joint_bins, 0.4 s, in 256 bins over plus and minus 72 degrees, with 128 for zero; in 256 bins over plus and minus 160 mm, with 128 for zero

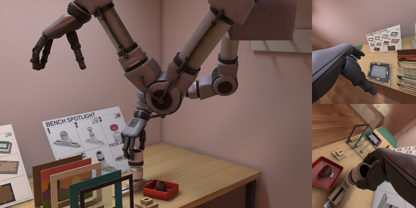R joints -2 26 86 62 -71 -73, 390 -347 148, 0 0 -100, 45 89 0, 51, tips 15 14 124, 23 80 125, 5 80 125, -12 42 56, -28 40 51. L joints 28 -16 124 163 114 171, 511 93 533, 0 0 -100, -100 0 0, 96, tips 15 12 123, 26 -105 124, 5 -106 125, -16 -106 122, -40 -102 103. Torso joints 744. Base. Camera 119 1152 632, 12 -97 -19, -99 -13 -1

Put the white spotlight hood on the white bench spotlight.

129 127 124 128 129 125 96 128 128 128 128 128 128 128 128 128 128 128 128 128 128 128 128 128 128 128 128 128 255 128 128 128 128 128 128 128 128 128 128 128 128 128 128 128 128 128 128 128
